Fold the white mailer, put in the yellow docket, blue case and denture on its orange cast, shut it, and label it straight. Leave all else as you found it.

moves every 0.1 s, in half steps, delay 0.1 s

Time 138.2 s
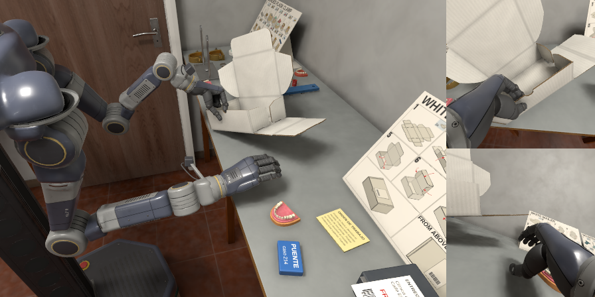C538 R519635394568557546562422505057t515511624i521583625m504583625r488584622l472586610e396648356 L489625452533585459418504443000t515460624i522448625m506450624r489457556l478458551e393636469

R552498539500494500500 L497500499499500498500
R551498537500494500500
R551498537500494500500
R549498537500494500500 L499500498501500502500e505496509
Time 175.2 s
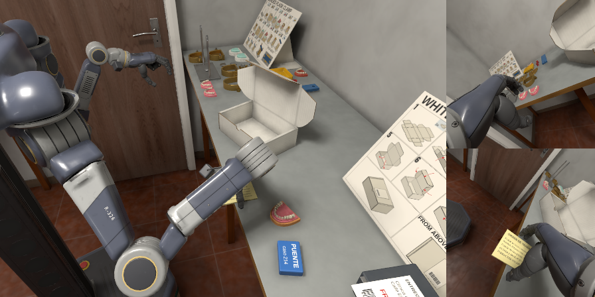C538 R498644386500600500478500598088t515495624i523598625m506600625r490541563l479539558e452625321 L432614508542588521421547460060t515490624i524416625m506415625r490460566l479461559e351646470

Rr499500502l500500501
hold
Rm500501500r500499501
R490500499m501500500r500499501
R477500497500502500500
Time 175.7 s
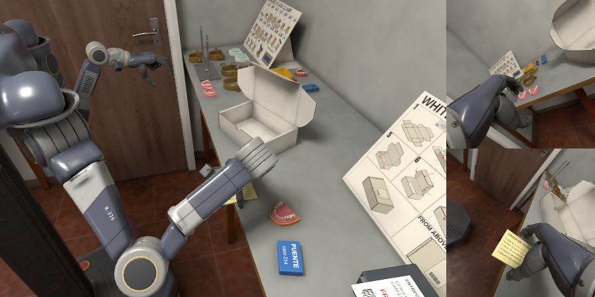C538 R498644386500600500478500598088t515496625i523598625m506601625r490541565l478539560e451626321 L432614508542588521421547460060t515490624i524416625m506415625r490460566l479461559e351646470

R467500496m500499500r500500501
R463500496500502500500t500503500i500498500m500498500
R469504495t500507501i500495501m499496501r500500498l500500498
R482510497498502501500t500499499i501500500m500498500r500500501l501500500
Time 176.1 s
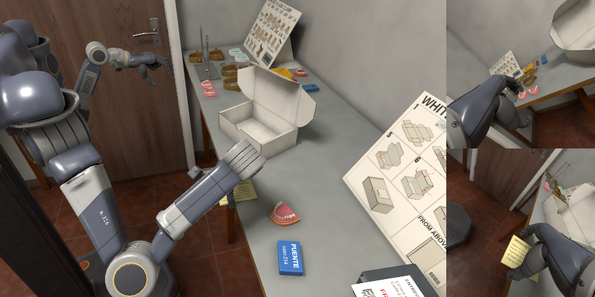C538 R491645385500600501480499598083t515499625i523596625m507599625r490540565l478539559e445629320 L431614508542588521422547460060t515490624i524416625m506415625r490460566l479461559e351646470

R493510500t500497499i500502500m500499500r500500501
Rl500500501
Rt500498500
Rt500506500i500496500m500496500
Rt500513500i500488500m500488500
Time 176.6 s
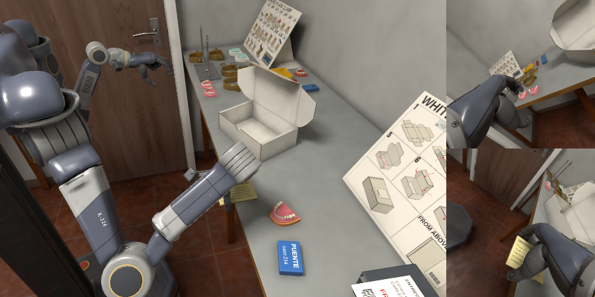C538 R490646385500600500480500598086t515496624i524598625m506598625r490540566l479539560e444630320 L432614508542588521421547460060t515490624i524416625m506415625r490460566l479461559e351646471

Rt500512500i500489500m500488500
Rt500505500i500496500m500495500
Rt500505501i500501500m499500500
Rt500511500i500498500m500498499r500500498l501501498
